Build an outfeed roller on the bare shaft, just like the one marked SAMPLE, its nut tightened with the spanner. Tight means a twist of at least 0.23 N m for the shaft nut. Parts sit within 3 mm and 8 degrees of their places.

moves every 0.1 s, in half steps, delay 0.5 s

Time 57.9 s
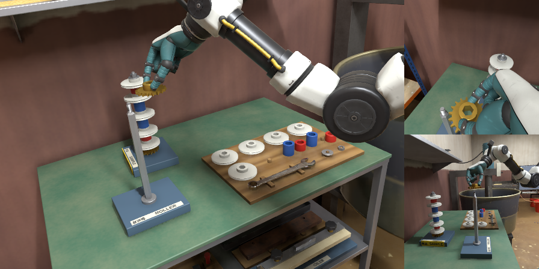C527 R466555425451582470447500585015t516527625i515568625m506545563r490543556l478542551e557558376

R455508469502494499500
R472514481
R491524492
R499528496
R503532498
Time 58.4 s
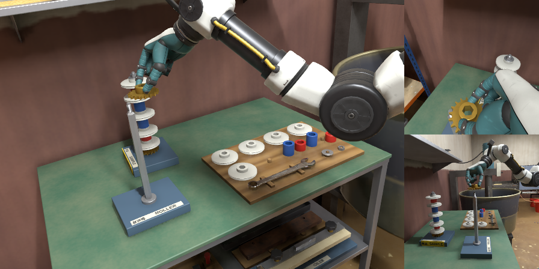C527 R459556421452582468445500583015t516527625i515568625m506545563r490543556l478542551e552554372

R500532497
R500532497
R500536497
R503554498
R503572498t503519495
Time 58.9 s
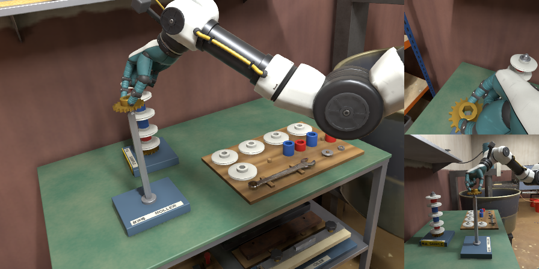C527 R454562418453582468443500582015t516527625i515568625m506545563r490543556l478542551e552555370

R503592498
R500604497
R500612497
R502612499
R503612498
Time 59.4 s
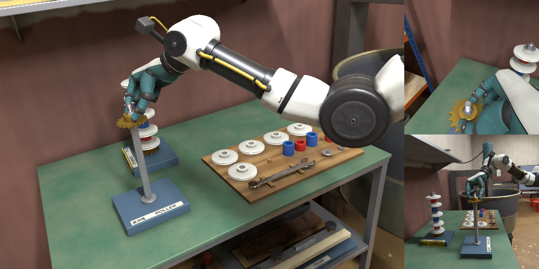C527 R454573418453582468443500582015t516527625i515568625m506545563r490543556l478542551e554558369

R503608498
R502596496
R500580497t500518495
R500554497
R500534497t500514496i501486496
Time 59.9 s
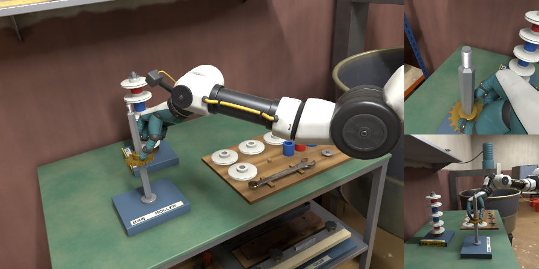C527 R454599418453582467443500582015t517527625i515568625m506545563r490543556l478542551e558562369

R502514499t501505499i501495499
R502504499t501499500i501501500
Rt501497500i501504500
Rt500496500i500505500
Rt499494499i500506500m500499505r500498504l500498504
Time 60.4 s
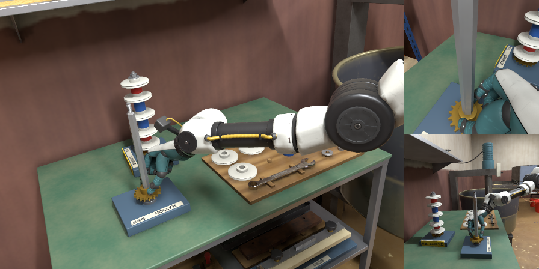C527 R454620418453582467443500582015t517527625i515568625m506545563r490543556l478542551e554558371

Rt498496499i499502500m500498507r500499504l500499503
Rt498498500m500498507r500498507l501498506
Rm500500506l500499503
Rt499501500i500499500m500500504r500500504l500500503
Rr500500502l500500502
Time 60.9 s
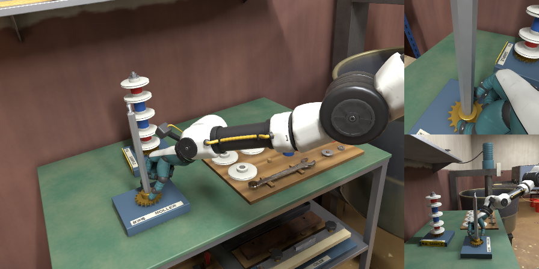C527 R454622419453582468443500582021t517523625i515572625m506545563r490543556l478542551e554556371

R502498496m500500502r500500502
hold
Rr500500502l501500501
hold
R504496499t498501500l500500501
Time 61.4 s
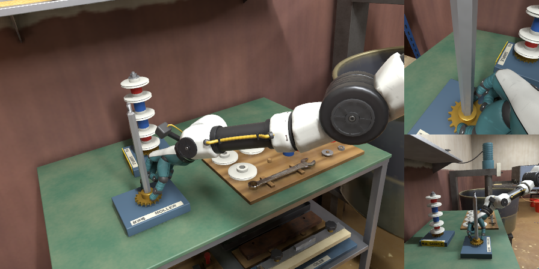C527 R454622419453582468443500582023t516520624i515573625m506543573r490541564l478540557e554556371

R516490508
R532482518t498494500i500506500l500499501
R549476528501504502500t499480500i500518500
R563474532500510503500t501473500i500525500
R576482530498520501500t501477500
R581488526500530500500i500512499
R584496521500538500500
R583498519500540500500
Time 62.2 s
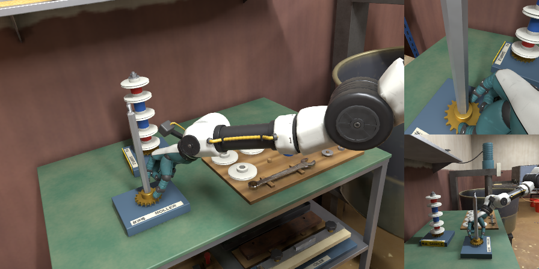C527 R458620421453582468443500582027t514518624i515576625m506543574r490541566l478539560e560563371

R583500519500542500500
R583500519500542500500
R583502519501542502500
R582502520501542502500
R580502519500542500500
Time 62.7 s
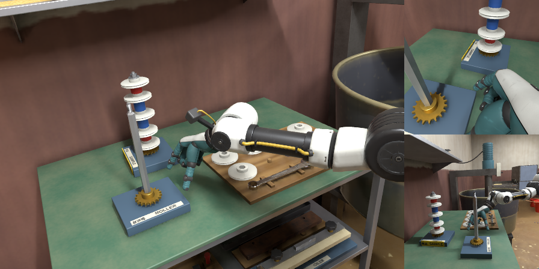C527 R476618428446582479463500593066t515492624i515601625m506543574r490541566l479539560e577577366

R580500519500542500500
R580500519500542500500
R580500519500540500500
R578500518500540500500
R569500517500536500500
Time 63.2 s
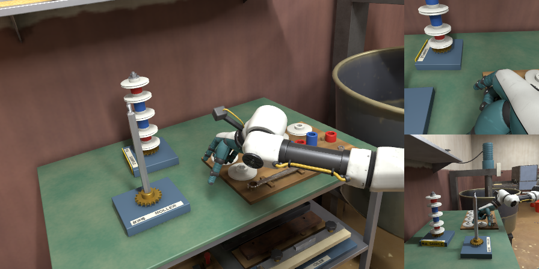C527 R496619434442581498496499600066t515492624i515602625m506543574r490541566l479539560e590583361

R554500514500528500500
R536498507502518499500
R518500501502510499500
hold
R499498498
